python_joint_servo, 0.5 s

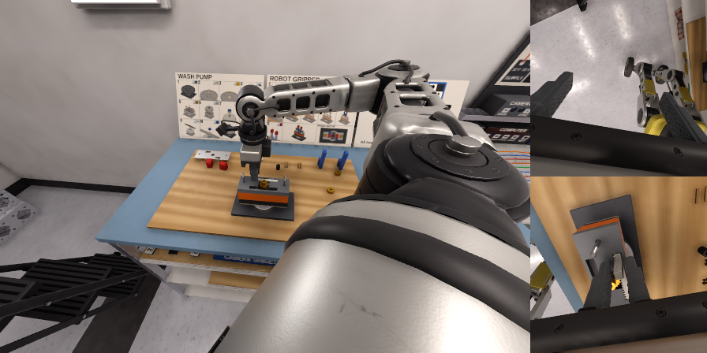R joints 88 79 -94 120 -94 85 8, 354 -337 138, 0 0 -100, 55 -84 0, 19. L joints 14 119 12 114 128 -101 27, 288 365 387, 0 0 -100, 0 -100 0, 110. Torso joints 445. Base. Head -51 45. Camera 92 -63 501, 45 -55 -70, -77 -63 0
right.servo_j([1.529, 1.380, -1.642, 2.100, -1.636, 1.482, 0.147])
right.gripper.move(0.019)
left.servo_j([0.252, 2.082, 0.214, 1.992, 2.236, -1.764, 0.479])
left.gripper.move(0.110)
torso.move(0.445)
base.move(0.000, 0.000, 0.000)
head.move(-0.885, 0.781)

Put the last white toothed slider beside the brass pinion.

right.servo_j([1.573, 1.376, -1.593, 2.079, -1.582, 1.558, 0.205])
left.servo_j([0.250, 2.083, 0.216, 1.991, 2.236, -1.763, 0.479])
